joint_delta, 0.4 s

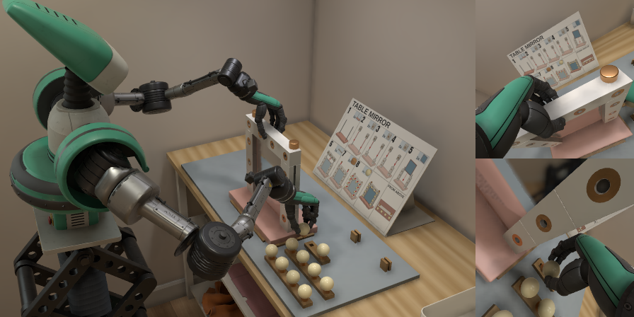R joints 55 50 -62 103 35 -63 32, 561 -199 96, 8 -20 -98, 95 31 1, 26, tips 15 26 125, 24 67 125, 6 68 125, -9 40 58, -21 40 52. L joints 76 22 -55 97 44 -91 62, 564 -1 300, 0 -19 -98, -100 -1 1, 30, tips 15 -25 124, 22 -70 125, 4 -70 125, -12 -71 121, -27 -71 109. Torso joints 265. Base. Camera -106 -1275 1026, 35 80 -49, 91 -41 -2

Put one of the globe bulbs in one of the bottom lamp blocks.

R281577563693114537955485t503523493i498489497m500488496r499501499l500501499 L500500500502499498502485t503467487i499519494m501510497r500505499l500501500 B500500500
